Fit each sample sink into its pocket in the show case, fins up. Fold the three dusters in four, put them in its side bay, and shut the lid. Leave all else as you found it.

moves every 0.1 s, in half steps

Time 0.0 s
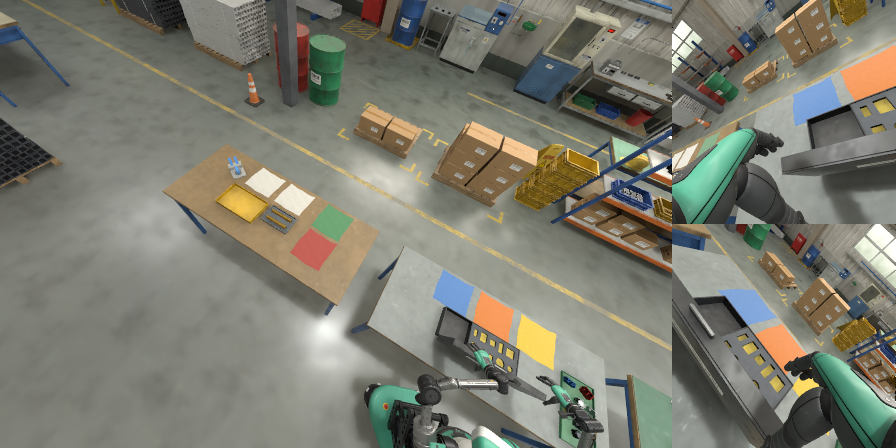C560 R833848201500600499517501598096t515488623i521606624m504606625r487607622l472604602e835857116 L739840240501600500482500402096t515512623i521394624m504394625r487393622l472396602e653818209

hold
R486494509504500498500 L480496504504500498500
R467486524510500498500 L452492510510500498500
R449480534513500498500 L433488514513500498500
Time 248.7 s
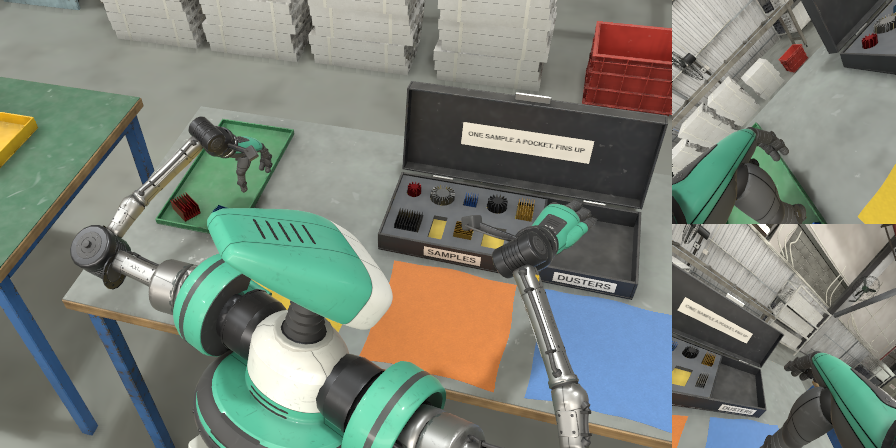C546 R582735463527591532558458569096t515488623i521606624m504606625r487607622l472604602e565732351 L434781567500600499446500416067t515494625i524413625m506413625r490460566l479460560e362765496

L482502502500504500500t500496500i499503500m500503500
L461506502500508500500t500497500m500502500l500500499
L438510505500512500500t500500499l500501500
L423512508500516500500t500499500i500501500m500501500
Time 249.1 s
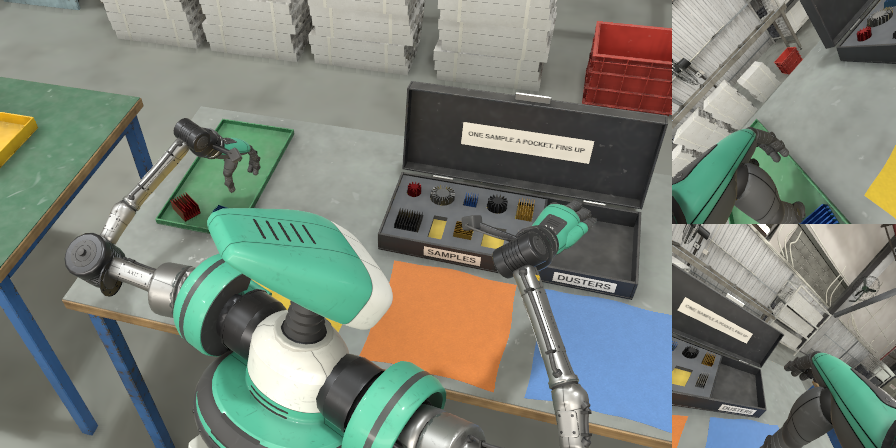C546 R582735463527591532558458569096t515488623i521606624m504606625r487607622l472604602e565733351 L425783568500600499440500420062t515492624i523416625m506415625r490460566l479461560e360767492

L416512508500520500500t500494500i500503500m500504500r500500499l500500499
L413512507500520500500t500499500i501500500m500501500r499500500l500499500e489518469
L413512507500518500500i500499500r500500501e492520474
L416512508500518500500r500500501l500500501
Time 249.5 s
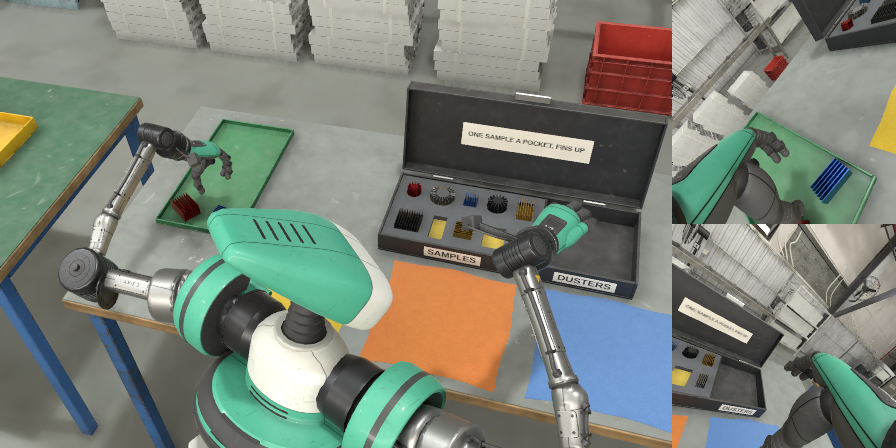C546 R582735463527591532558458569096t515488623i521606624m504606625r487607622l472604602e565733351 L406785570500600500430500429060t515490624i524416625m506416625r490460566l479460560e358770485

L416514508500518500500
L419514508501518502500
L430524506501512502500
L447530504500508500500
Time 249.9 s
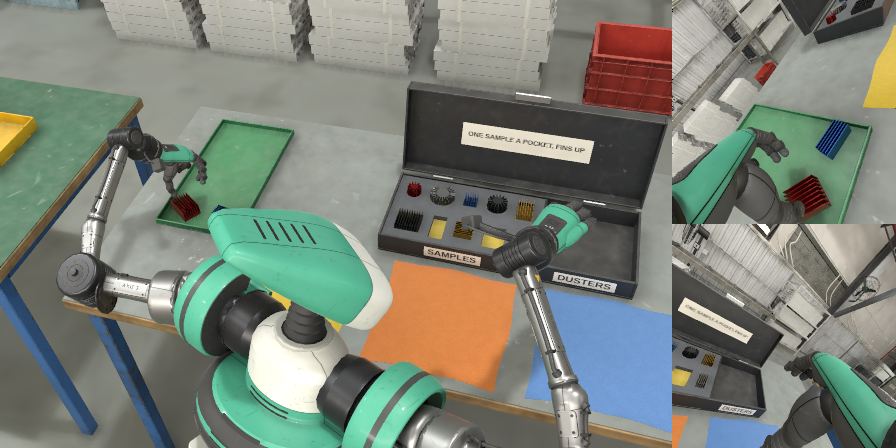C546 R582734463527591533558458569096t515488623i521606624m504606625r487607622l472604602e565733351 L390790572500600500422500437060t515491624i523416625m506416625r490460566l478461560e357771483

L463530503
L477524501
L488512501
hold
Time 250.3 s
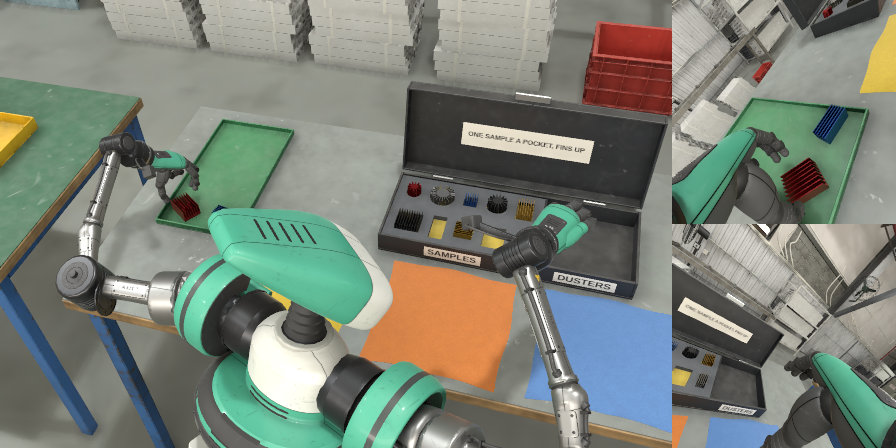C546 R582735463527591532558458569096t515488623i521606624m504606625r487607622l472604602e565733351 L386794572500600500422500438060t515491624i523416625m506416625r490460566l478461560e357772481

hold
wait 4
L501500502
hold
hold
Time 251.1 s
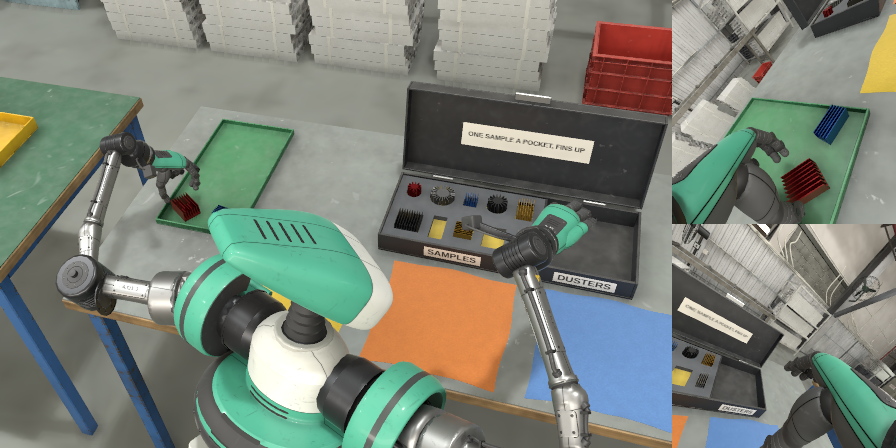C546 R582735463527591532558458569096t515488623i521606624m504606625r487607622l472604602e565733351 L386794572500600500422500438060t515491624i523416625m506416625r490460566l478461560e357772481

hold
L500500500
L500506500
L500510500
L500512500500498500500
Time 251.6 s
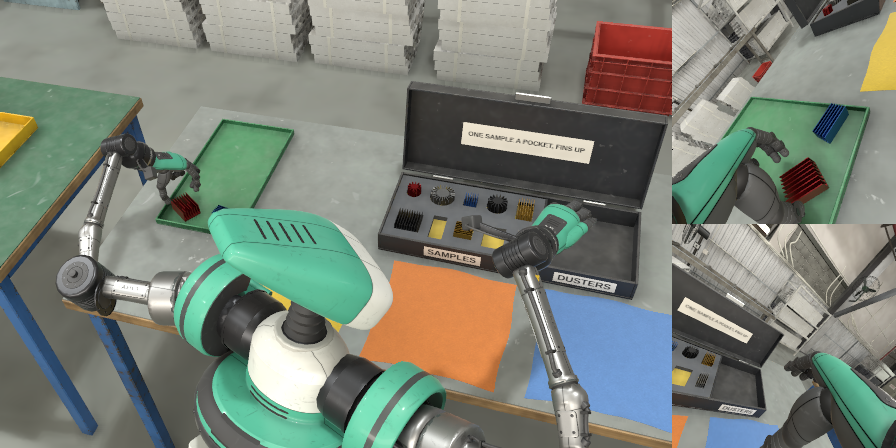C546 R582735463527591532558458569096t515488623i521606624m504606625r487607622l472604602e565733351 L386796572500600500422500438060t515491624i523416625m506416625r490460566l478461560e357772481

L502510499
L502510499e501512497
L500512500e501510497
L498512501
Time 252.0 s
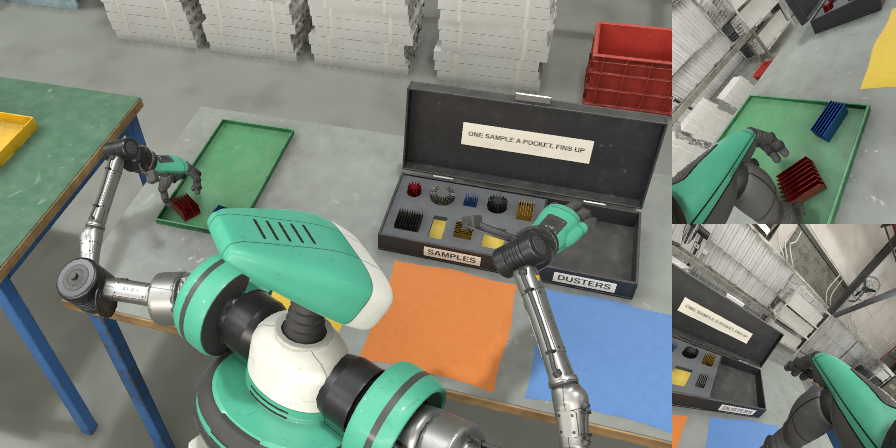C546 R582734463527591532558458569096t515488623i521606624m504606625r487607622l472604602e565733351 L386798572500600500422500437060t515491624i523416625m506416625r490460566l478461560e357773481

L500512500
L500510500
L500510500
L500510500
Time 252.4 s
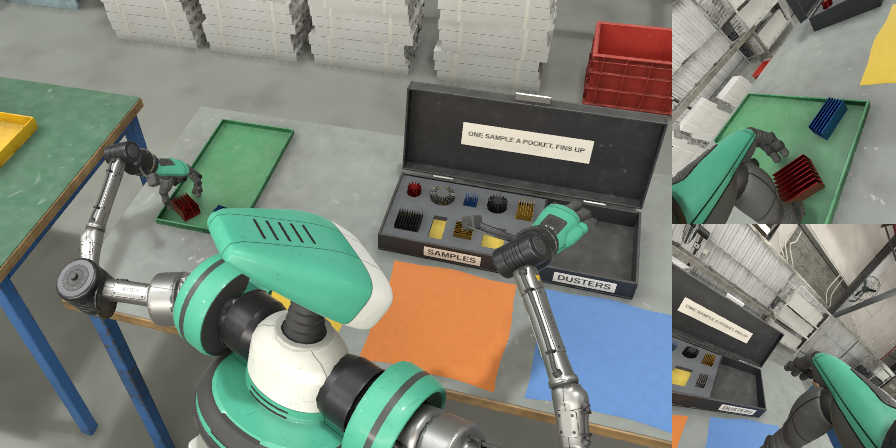C546 R582735463527591532558458569096t515488623i521606624m504606625r487607622l472604602e565733351 L386801572500600500422500437060t515491624i523416625m506416625r490460566l478461560e357773480

L499510498
L499512498
L500510500
L500508500
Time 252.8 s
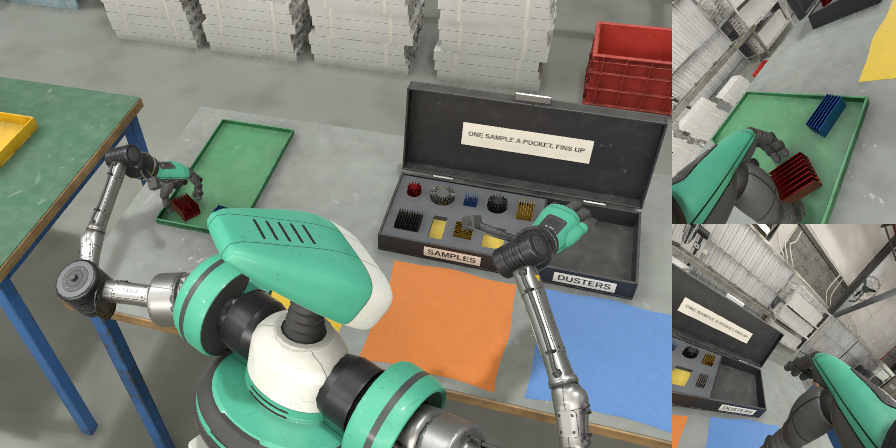C546 R582735463527591532558458569096t515488623i521606624m504606625r487607622l472604602e565733351 L386803572500600500422500437060t515491624i523416625m506416625r490460566l478461560e356774479

L500506500
hold
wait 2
Lt500494500i500505500m500505500
hold
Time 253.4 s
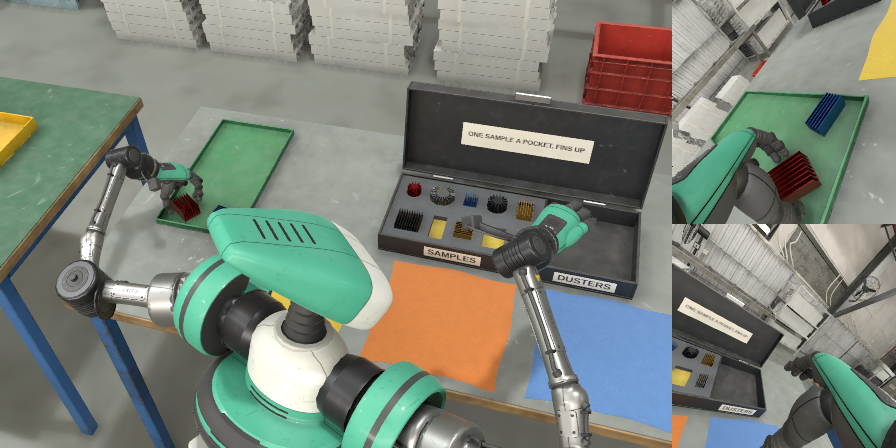C546 R582735463527591532558458569096t515488623i521606624m504606625r487607622l472604602e565732351 L386804572500600500422500437058t515490624i523417625m506417625r490460566l478461560e356774479

Lt500495500i500505500m501505500
Lt500496500i500505500m501505500
Lt500496500i500505500m500505500
Lt500496500i500505500m500505500
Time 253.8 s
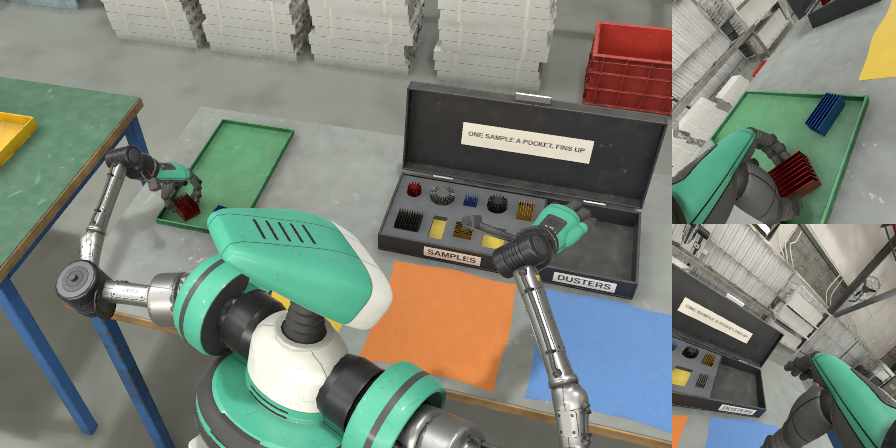C546 R582735463527591532558458569096t515488623i521606624m504606625r487607622l472604602e565732351 L386804572500600500422500437045t515484624i523424625m507424625r490460566l478461560e356774479

Lt500501500i500505500m499500500
Lt500497500i500501500m500501500
L500500500t500489498i500503499m500504499r500500498l501500498
Lt501481497i499506499m500508498r500500497
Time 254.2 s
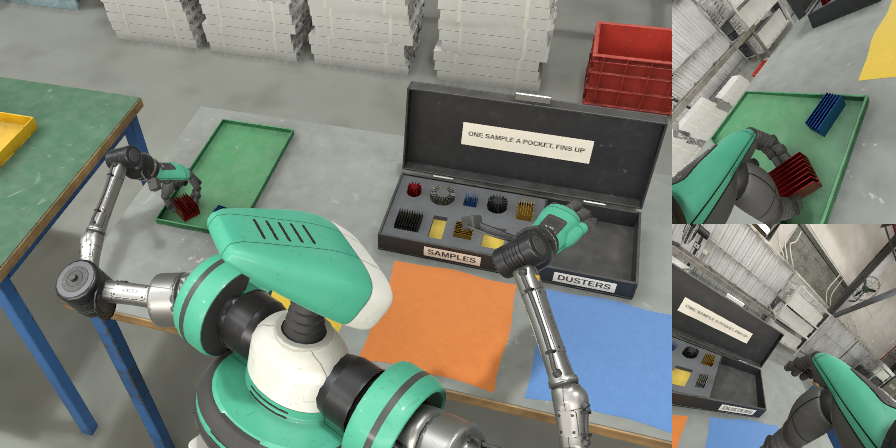C546 R582735463527591532558458569096t515488623i521606624m504606625r487607622l472604602e565732351 L386804572500600500422500437043t515483624i524425625m506425625r490460566l479461559e356774479

Lt501481497i499508499m500508498r500500497l501500497
Lt501481496i499510498m500510497r500500497
Lr500500497l501500497
Lr500500497
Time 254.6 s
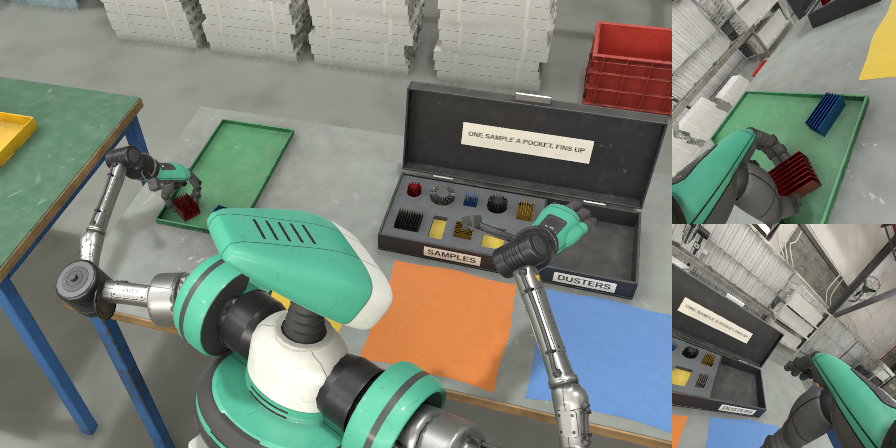C546 R582735463527591532558458569096t515488623i521606624m504606625r487607622l472604602e565732351 L386804572500600500422500437041t515482624i523426625m507426625r490460561l479461555e356774479

Lr500500497l500500498
L500490500t502481496r500500497l500500498
L500472500
L502450499r500499498l500499498
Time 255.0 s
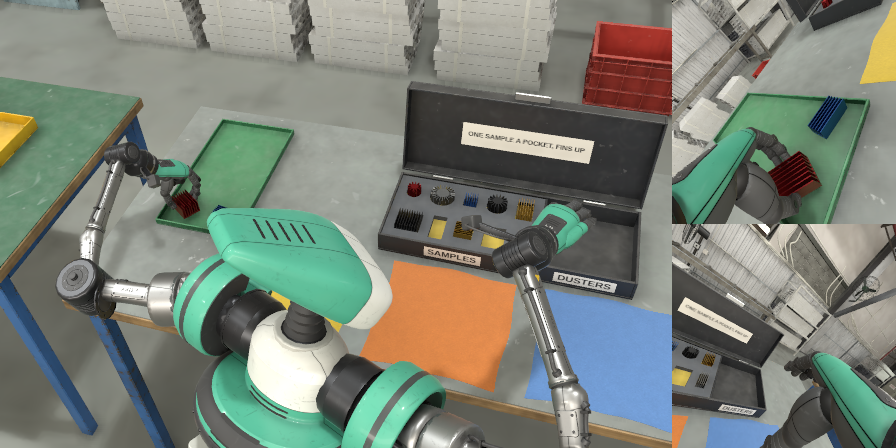C546 R582735463527591532558458569096t515488623i521606624m504606625r487607622l472604602e565733351 L386800572500600500422500437041t515482624i524426625m507426625r490460558l479460553e356773480

L508428497
L521426496
L541442492500504500500r499499499l500499499e505494518
L562462488500508500500e506500520
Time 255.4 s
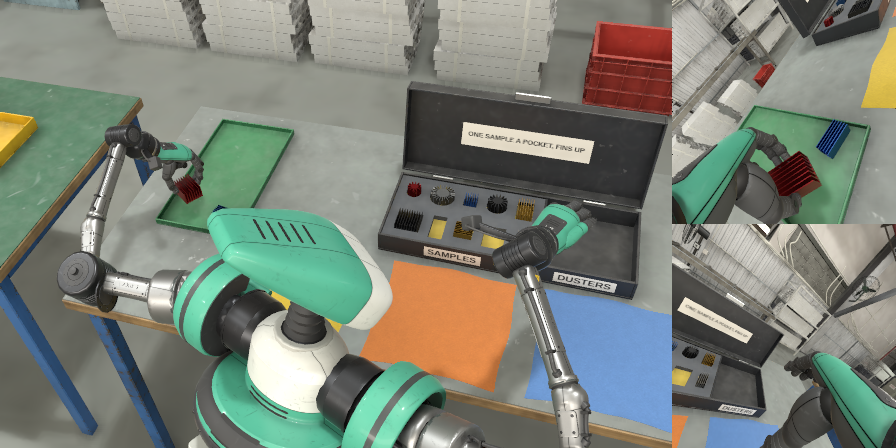C546 R582735463527591532558458569096t515488623i521606624m504606625r487607622l472604602e565733351 L393786571500600500421500439041t515482624i524426625m507426625r490459557l478459552e357771483

L579478486500512500500
L589486482500512500500r500498499l500499499
L592490480500512500500
L592490483500512500500
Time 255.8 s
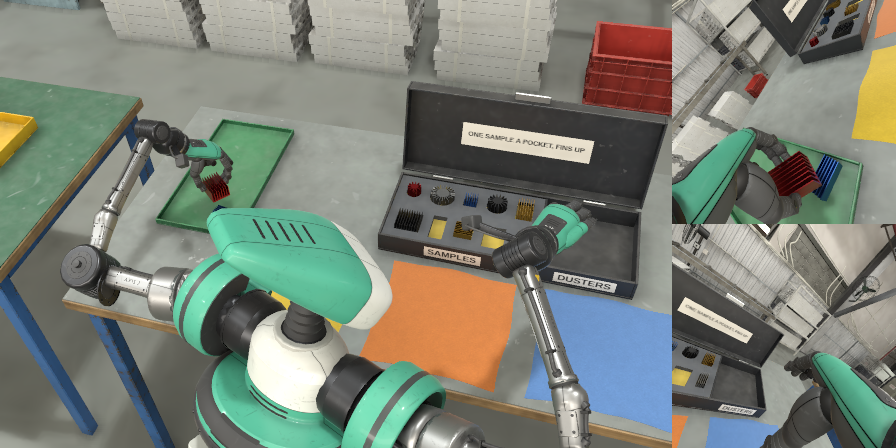C546 R582735463527591532558458569096t515488623i521606624m504606625r487607622l472604602e565732351 L412784567500600500416500446041t515482624i524426625m507426625r490457556l478458551e358770487

L592490483500512500500
L592490483500512500500
L592490483500512500500e515496538
L590490481499512498500
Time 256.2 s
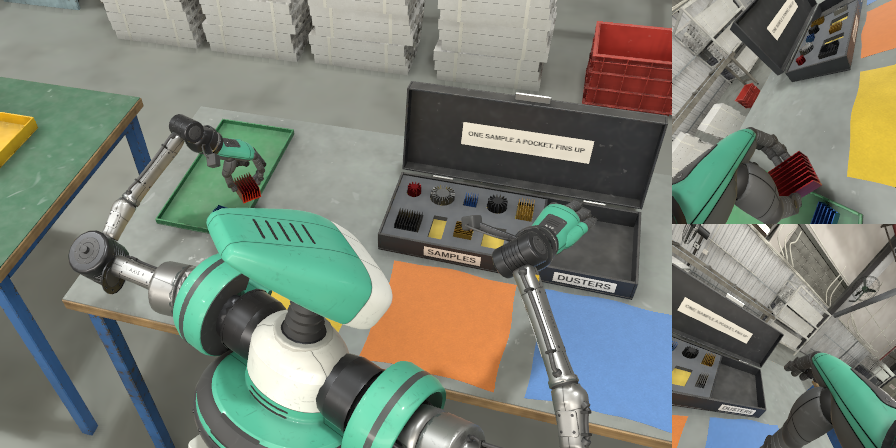C546 R582734463527591532558458569096t515488623i521606624m504606625r487607622l472604602e565732351 L432782563499600500411499454041t515482624i524426625m507426625r490457556l478458551e361767494

L590488481499512498500
L592490480500512500500
L593490481502512499500
L590494481502512499500
